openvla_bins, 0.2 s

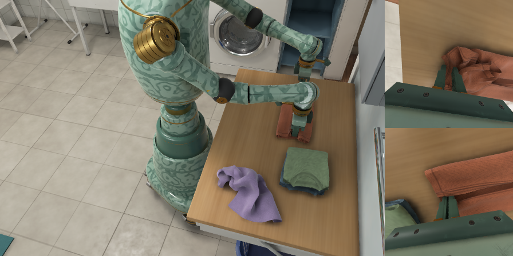R 407 18 1282, 5 68 73, 28 -72 64, 2. L 491 -182 1460, 4 74 67, -29 66 -70, 15. Base. Camera 1790, -6 -68 -73

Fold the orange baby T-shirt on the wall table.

128 128 128 128 128 128 9 127 129 128 129 130 129 16 128 128 128
